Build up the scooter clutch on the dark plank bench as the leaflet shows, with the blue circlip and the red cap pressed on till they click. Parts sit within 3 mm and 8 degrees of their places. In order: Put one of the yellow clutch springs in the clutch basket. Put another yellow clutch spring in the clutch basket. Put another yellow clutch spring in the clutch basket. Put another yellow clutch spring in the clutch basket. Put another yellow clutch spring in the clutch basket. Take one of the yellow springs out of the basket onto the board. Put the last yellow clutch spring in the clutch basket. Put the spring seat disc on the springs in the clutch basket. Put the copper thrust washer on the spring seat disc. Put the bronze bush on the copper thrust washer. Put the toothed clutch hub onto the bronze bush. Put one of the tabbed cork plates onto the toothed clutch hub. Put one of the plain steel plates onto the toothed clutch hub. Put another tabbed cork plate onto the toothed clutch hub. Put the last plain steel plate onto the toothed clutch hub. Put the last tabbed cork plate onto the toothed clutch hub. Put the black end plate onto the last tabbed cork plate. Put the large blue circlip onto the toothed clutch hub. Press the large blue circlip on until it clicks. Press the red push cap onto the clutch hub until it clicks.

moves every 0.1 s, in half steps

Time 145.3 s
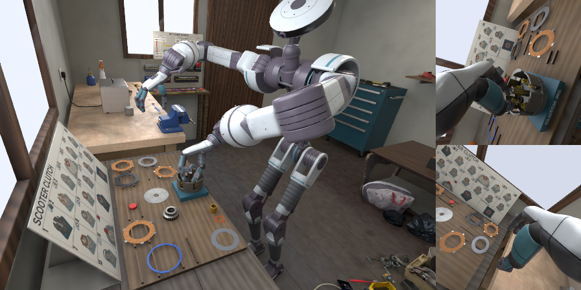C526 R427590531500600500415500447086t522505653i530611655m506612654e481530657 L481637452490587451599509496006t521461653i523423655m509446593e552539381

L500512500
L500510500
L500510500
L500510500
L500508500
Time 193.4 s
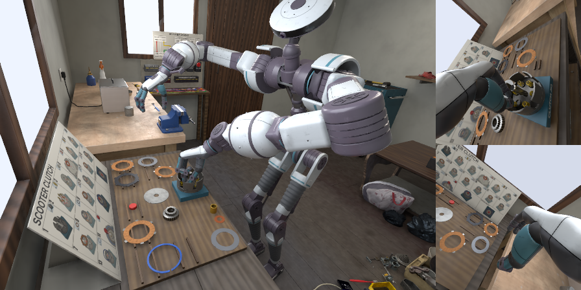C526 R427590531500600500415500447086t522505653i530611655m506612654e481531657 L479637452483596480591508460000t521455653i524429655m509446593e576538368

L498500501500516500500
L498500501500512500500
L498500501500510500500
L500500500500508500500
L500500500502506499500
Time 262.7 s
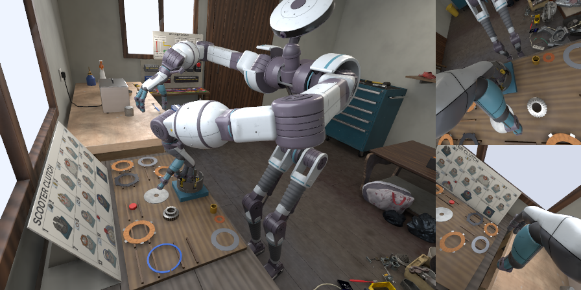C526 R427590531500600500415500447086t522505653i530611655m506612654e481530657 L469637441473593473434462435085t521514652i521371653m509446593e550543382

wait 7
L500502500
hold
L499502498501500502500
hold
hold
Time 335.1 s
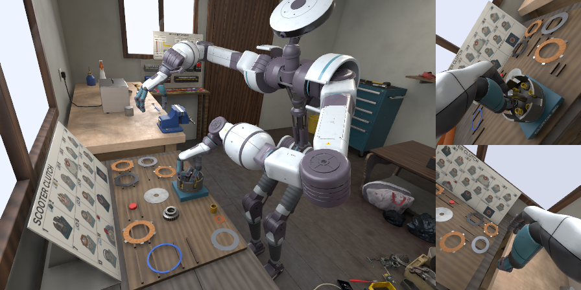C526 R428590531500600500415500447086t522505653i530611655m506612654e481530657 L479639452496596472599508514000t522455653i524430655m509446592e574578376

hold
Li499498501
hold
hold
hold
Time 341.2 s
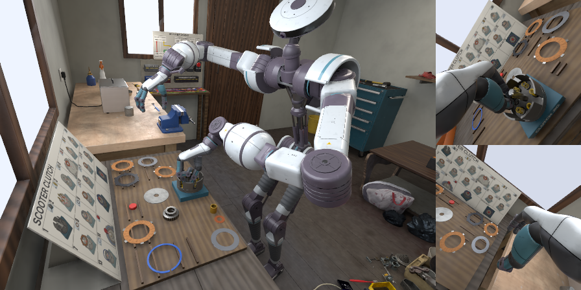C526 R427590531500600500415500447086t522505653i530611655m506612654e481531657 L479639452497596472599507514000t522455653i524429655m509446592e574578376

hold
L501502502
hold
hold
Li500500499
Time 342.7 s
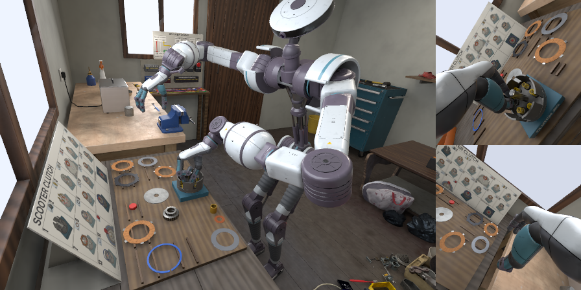C526 R427590531500600500415500447086t522505653i530611655m506612654e481531657 L479638452496596472599507510000t522455653i524429655m509446592e575577375

L498496494500534500500
L498498494500534500500e534470477
L496500495503526501500
L497500497503514501500
L497502499502506499500
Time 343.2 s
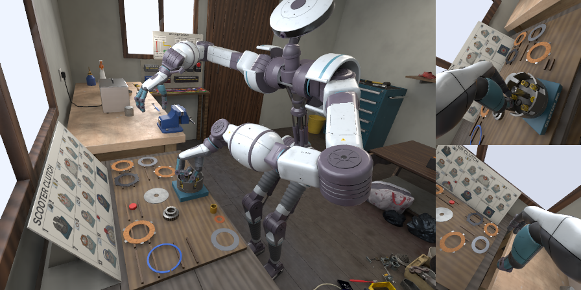C526 R428590531500600500415500447086t522505653i530611655m506612654e481530657 L479638451489596473599508488000t522455653i524429655m509446592e582572371

hold
hold
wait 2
L502502499
hold
hold
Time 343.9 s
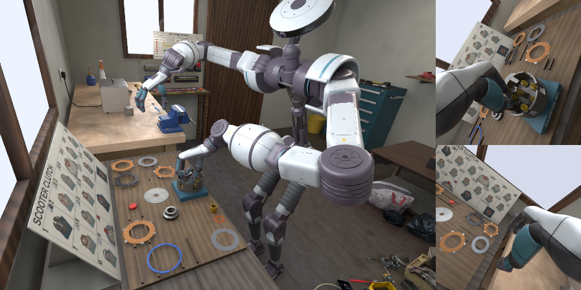C526 R427590531500600500415500447086t522505653i530611655m506612654e481530657 L479638451489596474599507486000t522455653i524429655m509446592e582572371

hold
L500502500
hold
hold
L500502500
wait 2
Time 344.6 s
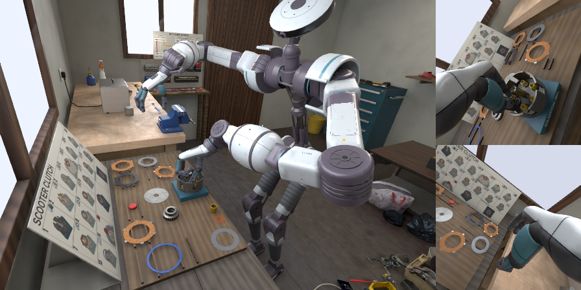C526 R427590531500600500415500447086t522505653i530611655m506612654e481530657 L479639451489596474599507486000t522455653i524429655m509446592e582572371

L500500500
Li500500499
hold
hold
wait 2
L500500500501502502500
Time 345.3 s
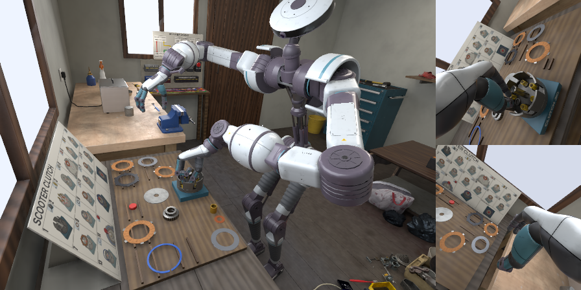C526 R427590531500600500415500447086t522505653i530611655m506612654e481530657 L479639451489596474599507486000t522455653i524429654m509446592e582572371

L500502500
hold
hold
hold
hold
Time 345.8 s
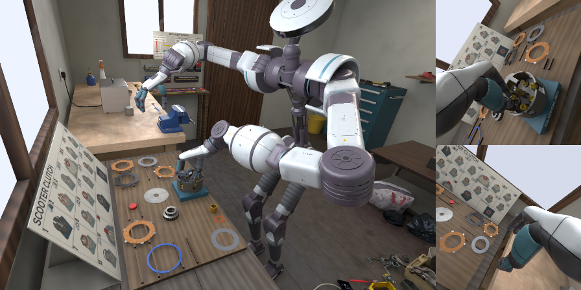C526 R427590531500600500415500447086t522505653i530611655m506612654e481530657 L479639451488596474599508486000t522455653i524429654m509446592e583573370

hold
hold
L500502500
hold
hold
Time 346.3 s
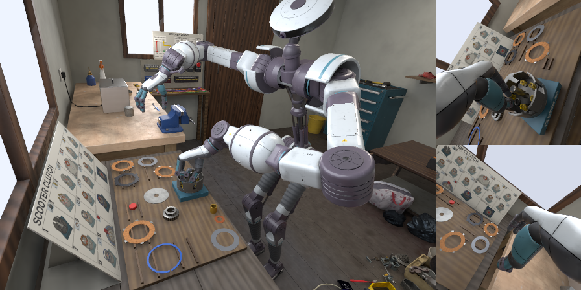C526 R427590531500600500415500447086t522505653i530611655m506612654e481530657 L479639451488596474599508486000t522455653i524429654m509446592e583573371

hold
hold
L500502500
hold
hold
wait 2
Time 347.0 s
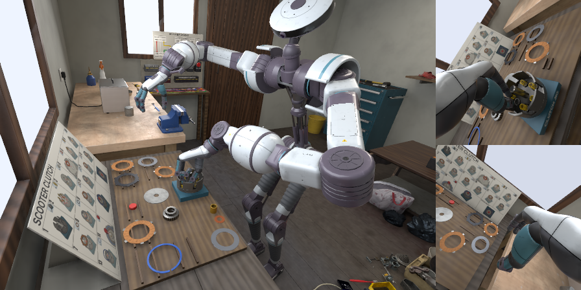C526 R427590531500600500415500447086t522505653i530611655m506612654e481530657 L479639451488596474599508486000t522455653i524429654m509446592e583573371

L500502500
hold
hold
hold
Li500500501
L498502501500498500500
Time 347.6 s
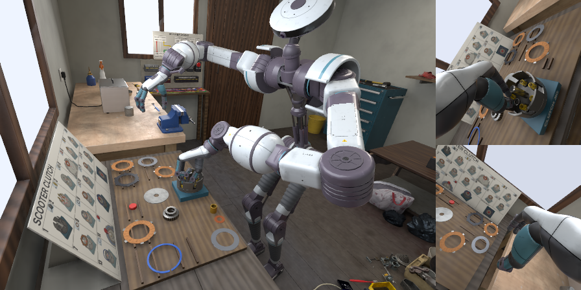C526 R427590531500600500415500447086t522505653i530611655m506612654e481530657 L479639451488596474599508486000t522455653i524429654m509446592e583573371

L499502503500490500500
L500502504500482500500
L500502504500474500500
L498502505500472500500i500499500
L496502506499470498500e463518520
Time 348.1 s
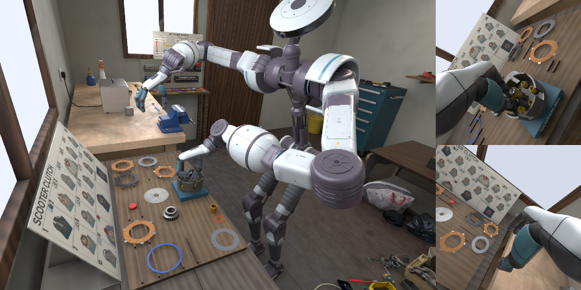C526 R428590531500600500415500447086t522505653i530611655m506612654e481530657 L479639451492596473600508502000t522455653i524430655m509446592e579577373

L498502505497470499500
L498502505497470499500i500498500
L498502507498472501500
L498500505498480501500
hold
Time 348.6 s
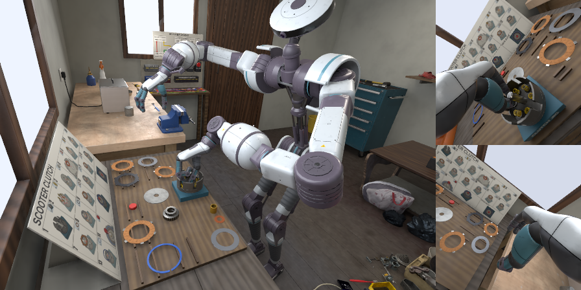C526 R427590531500600500415500447086t522505653i530611655m506612654e481530657 L479640453499596472597508525000t521455653i524429655m509446592e571582379

hold
hold
Lt500499500i499498501
hold
hold
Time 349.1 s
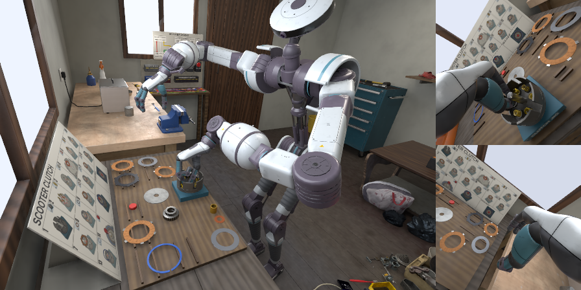C526 R428590531500600500415500447086t522505653i530611655m506612654e481530657 L479640453499596471596508525000t521455653i524429655m509446592e571582379

hold
L499500498t501499500
L501500497i500499500
L503500497
L503502497502500499500t501499500
L503502497t500499500
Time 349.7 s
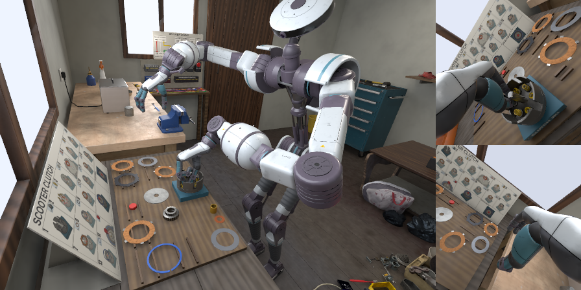C526 R427590531500600500415500447086t522505653i530611655m506612654e481530657 L479640452499596472596508525000t522454653i524429655m509446592e571582379

L503502497t499500500
Lt500501500i499500500
hold
hold
hold
hold
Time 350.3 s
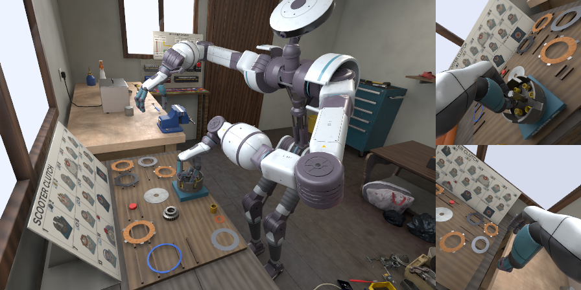C526 R427590531500600500415500447086t522505653i530611655m506612654e481530657 L479640452499596472596508525000t522455653i524429655m509446592e572582378

hold
hold
L502502499500510500500
L503502497499520498500e517480483
L505502496499526498500
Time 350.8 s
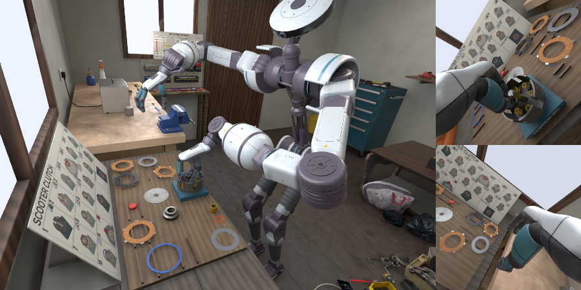C526 R427590531500600500415500447086t522505653i530611655m506612654e481530657 L480640452498596472597508521000t522455653i524429655m509446592e574580377

L503502497500528500500
L502502495502530499500
L502502495502530499500
L502502495502530499500i500501500e535474478
L503502497503528501500
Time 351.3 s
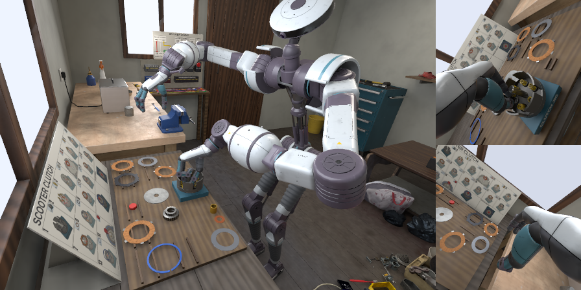C526 R428590531500600500415500447086t522505653i530611655m506612654e481531657 L480640451491596473600507494000t522455653i524429655m509446592e581575372

L500502496503518501500
L500502500502508499500
hold
L500502500i500499500
L499502498500500500500
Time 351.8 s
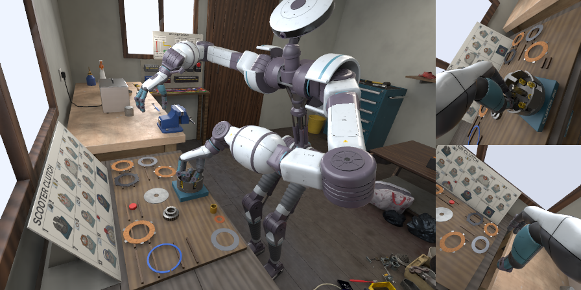C526 R427590531500600500415500447086t522505653i530611655m506612654e481531657 L480639451489596474599508486000t522455653i524430655m509446592e584573370

hold
hold
hold
hold
hold
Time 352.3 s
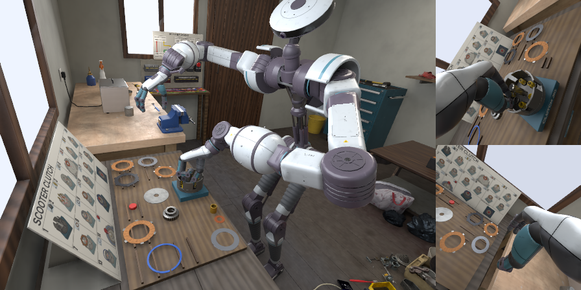C526 R428590531500600500415500447086t522505653i530611655m506612654e481531657 L480639451489596474599508486000t522455653i524429655m509446592e584573370

hold
hold
hold
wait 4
Li500499500
hold
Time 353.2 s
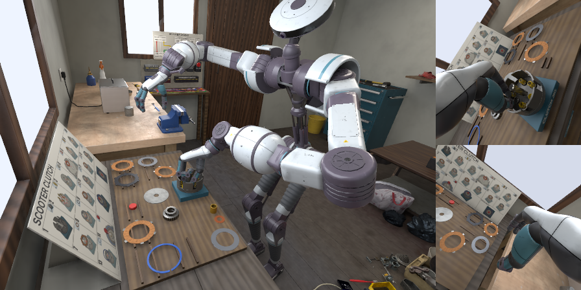C526 R427590531500600500415500447086t522505653i530611655m506612654e481531657 L480640451489596474599508486000t522455653i524429655m509446592e584573370

hold
hold
hold
hold
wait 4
L498500501i500501500
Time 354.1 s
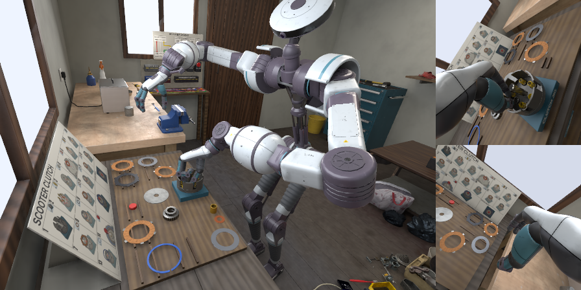C526 R427590531500600500415500447086t522505653i530611655m506612654e481531657 L480640451489596474599508486000t522455653i524428655m509446592e584573370

hold
L497500499
L497498499
L500496500
L500492500
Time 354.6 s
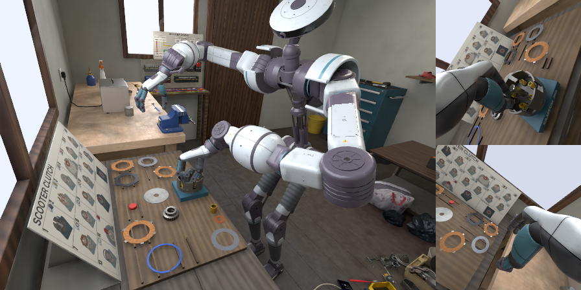C526 R427590531500600500415500447086t522505653i530611655m506612654e481531657 L480639451489596474599508486000t522455653i524429655m509446592e584573370

L500488500
L501484502
L501478504
L501472504
L503468503e494478496
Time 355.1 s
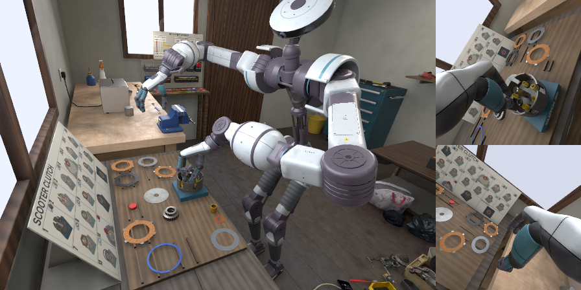C526 R427590531500600500415500447086t522505653i530611655m506612654e481531657 L480635451489596474599508486000t522455653i524429655m509446592e583571370

L503470503
L503480501
hold
hold
hold
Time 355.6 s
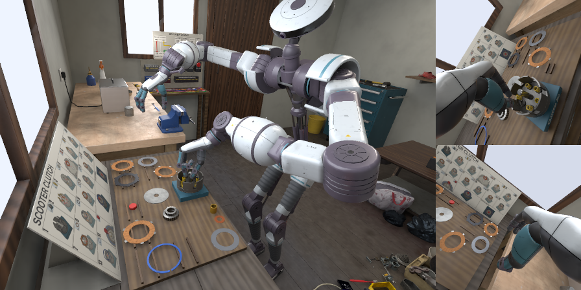C526 R427590531500600500415500447086t522505653i530611655m506612654e481531657 L480630451489596474599508486000t522455653i524429655m509446592e583568369

L497498499506494500500t500503500i500496500
L497494497513488500500t500507500i499493500
L494492496519482499500t500510500i499490500
L493490494526478501500t500509500i499491500
L493490494530474500500t500506500i499494500
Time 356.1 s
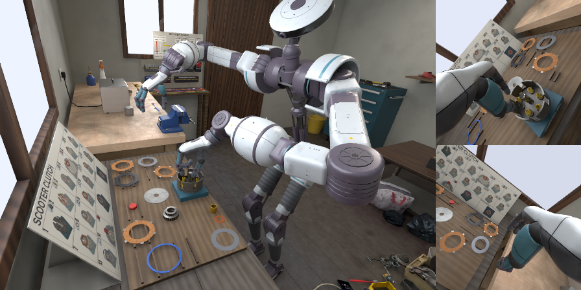C526 R427590531500600500415500447086t522505653i530611655m506612654e481531657 L479629451491599488600509501013t521465653i523419655m509446593e585570369

L493490492530474500500
L491490493530474500500e520508497
L493494494530474501500e523510498
L494496496530474501500
L493500494530474500500
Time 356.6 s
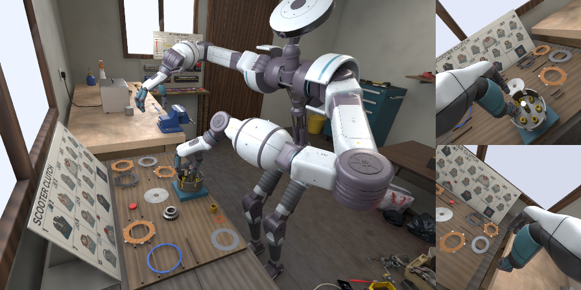C526 R427590531500600500415500447086t522505653i530611655m506612654e481531657 L478627451492599513597505525015t521467653i523417655m509446593e591573368

L493500494530474500500
L493502492530472501500
L496508495530472501500
L496508495530474500500
L496512495530474500500e522518502
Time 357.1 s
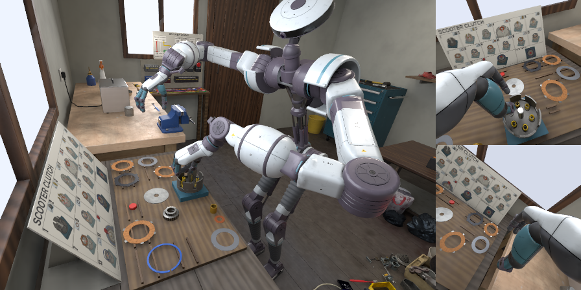C526 R428590531500600500415500447086t522505653i530611655m506612654e481531657 L476628450486592536588494547015t521467653i523417655m509446593e597579369

L495516493530474500500
L493516494530474501500
L496516495530474500500
L497516497528474500500
L497514497524478502500
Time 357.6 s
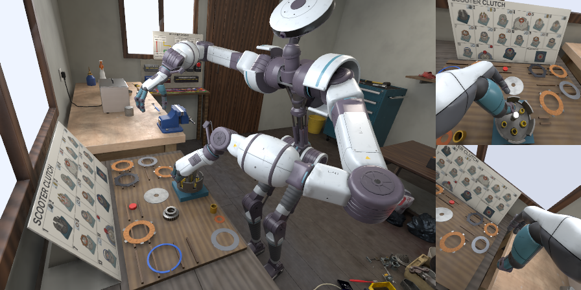C526 R427590531500600500415500447086t522505653i530611655m506612654e481530657 L474631450476580554575480563015t521467653i523417655m509446593e603585370

L497512499520484501500
L499508498513488500500
L499504498
hold
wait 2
L500502500
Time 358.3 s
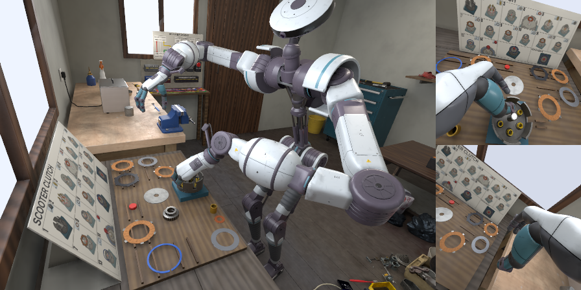C526 R427590531500600500415500447086t522505653i530611655m506612654e481530657 L474632449472576559571475566015t521467653i523417655m509446593e605588371

L500506500
L500510500
L500512500
L500512500
L500512500
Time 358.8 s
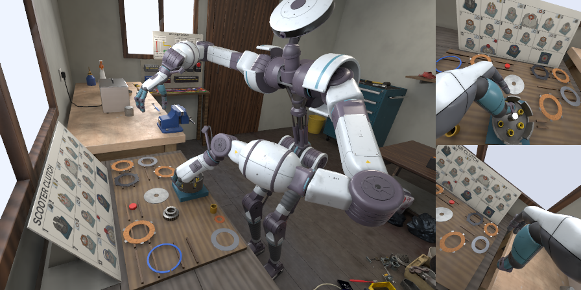C526 R427590531500600500415500447086t522505653i530611655m506612654e481530657 L474634449472576559571475566015t521467653i523417655m509446593e605589372

L500512500
L500512500
L500512500e502500499
L500512500e502500499
L500512500e503502501
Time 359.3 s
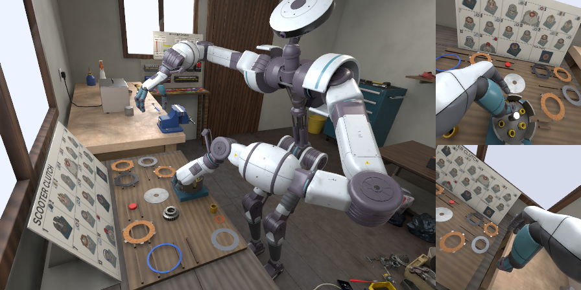C526 R427590531500600500415500447086t522505653i530611655m506612654e481530657 L474638449472576558571475566015t521467653i523417655m509446593e606590372

L501514502e503506501
L500512500e503504501
L500514500e503506501
L500510500e503504501
L501512502
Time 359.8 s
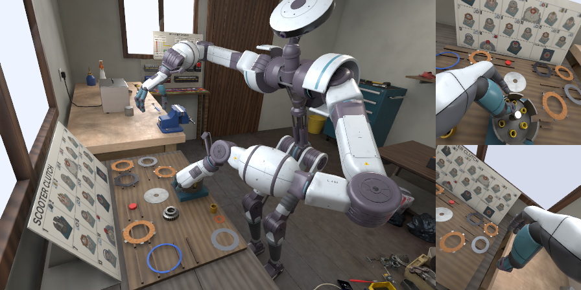C526 R427590531500600500415500447086t522505653i530611655m506612654e481530657 L474641450472576559571475566015t521467653i523417655m509446593e606591373

hold
hold
hold
L500500500
L500506500501500502500
L500510500
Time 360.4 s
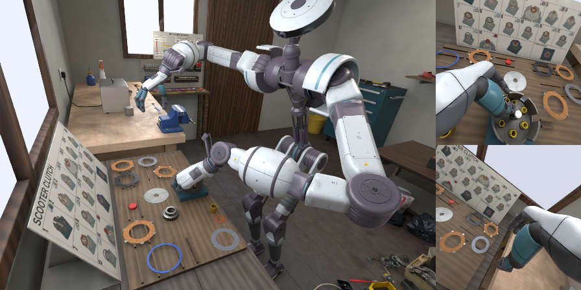C526 R427590531500600500415500447086t522505653i530611655m506612654e481530657 L474642450472576559571475566015t521467653i523417655m509446593e606592373

L499512498
L497510499
L499510498499494498500
L501506497499490498500
L503502497497486497500
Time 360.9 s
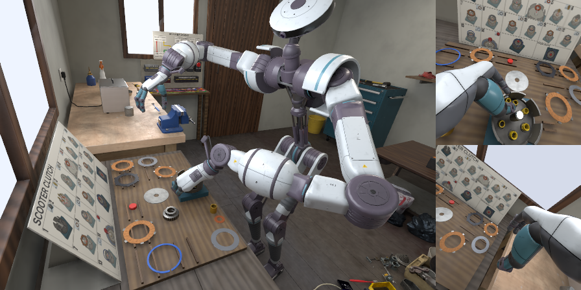C526 R427590531500600500415500447086t522505653i530611655m506612654e481530657 L474644449470576557568475569015t521467653i523417655m509446593e606594374

L505500496495484498500
L503500497495484498500
L503500497495486498500
L501500497496488500500
L502498499496490500500e493502503
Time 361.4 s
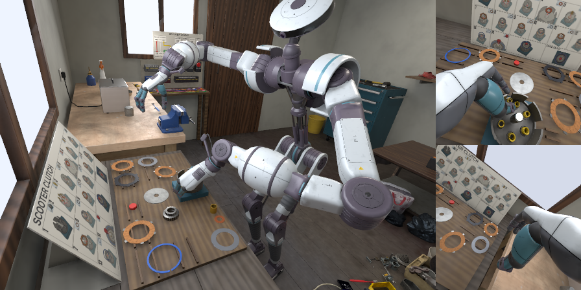C526 R427590531500600500415500447086t522505653i530611655m506612654e481530657 L474644448464579550558477578015t521467653i523417655m509446593e605597376

hold
hold
hold
hold
L502498499500498500500t500498500i500501500
L503498501t500497500i500502500
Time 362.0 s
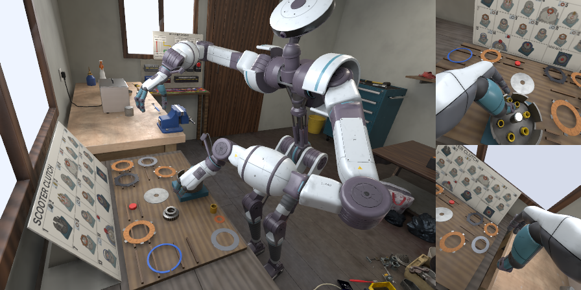C526 R427590531500600500415500447086t522505653i530611655m506612654e481530657 L474644448463579549556477579015t521467653i523417655m509446593e604597376

L503498503498496501500i500503499
L501496504t500496499i500504499m500500497
L501496504498496501500t500498500i500502500m499500500
L503496501t500497499i500501500m499500500
L503498503498498501500t500501500i500498500m500500502
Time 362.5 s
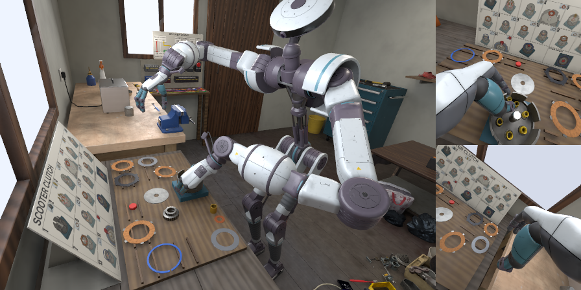C526 R427590531500600500415500447086t522505653i530611655m506612654e481530657 L475643448462580547554478581009t522462653i523421654m508446592e604598376

L503496501498498501500t500499500i500502500
Lt500499500i500502500m500500499
Lt500498500m500500496
Lt500498500i500502500
Lm500500496
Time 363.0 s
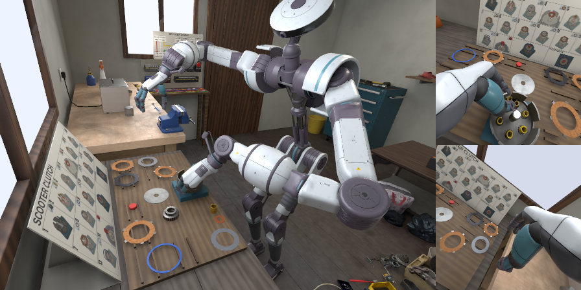C526 R427590531500600500415500447086t522505653i530611655m506612654e481530657 L475643448461580546554479582007t522461653i523422654m509445590e604598377

Lt500498500m500500497
Lt500498500i500502500m500500497
Lt499501500i500499500m500500503
Lm500500504
Lt499502500m500500505
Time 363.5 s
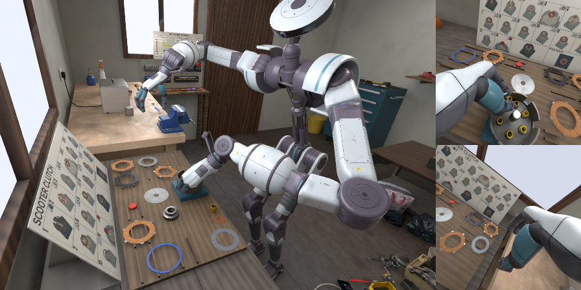C526 R427590531500600500415500447086t522505653i530611655m506612654e481530657 L475643448461580546554479582006t521461653i524423654m509445589e604598376

L500500500501502504500t500501500m500500506
L501502502505504507500m500500503
L503504501504504511500
L502504499505504513500
L502504499502504512500m500500499
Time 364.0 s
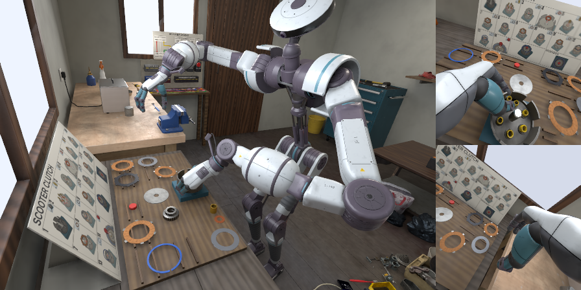C526 R427590531500600500415500447086t522505653i530611655m506612654e481530657 L475643449458577548557481580007t521462653i524423654m509445594e608599376

L500504500502504510500
L500502500
hold
L499498498502500499500
hold
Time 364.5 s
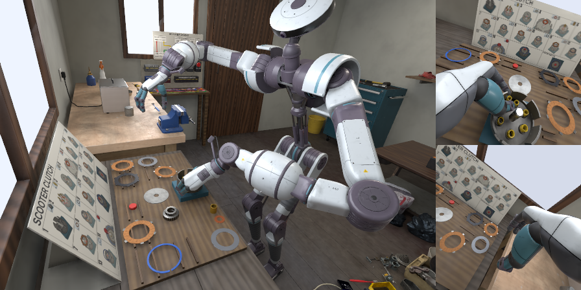C526 R427590531500600500415500447086t522505653i530611655m506612654e481530657 L475644449455574550559483579007t521462653i524423654m509445593e611599376

L499498496504498499500
hold
L499500498501498497500
hold
hold
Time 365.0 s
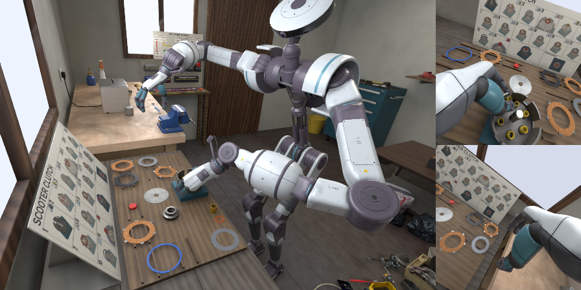C526 R427590531500600500415500447086t522505653i530611655m506612654e481530657 L475643448455574551558480579007t521462653i524423654m509445593e610599376

hold
hold
L500500500501498502500t500501500i500498500
L500498500503498503500i500499500
L503500501503496503500t500500501
L502498499503496503500t500499500
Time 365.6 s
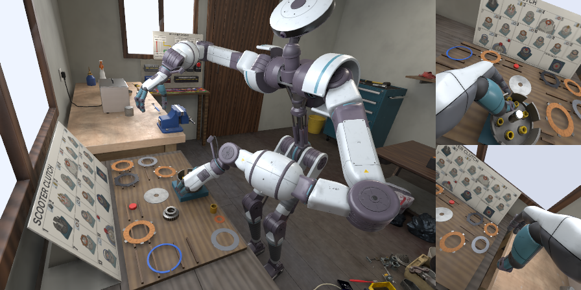C526 R427590531500600500415500447086t522505653i530611655m506612654e481530657 L475643448454572551557480580009t521463653i524422654m509445593e611599377

hold
Lt501496499i500503500m500500497
L500500500t500499500i500501500m500501500
Lt500497500i500501500m500501500
Lt500497500i500501500m500500498
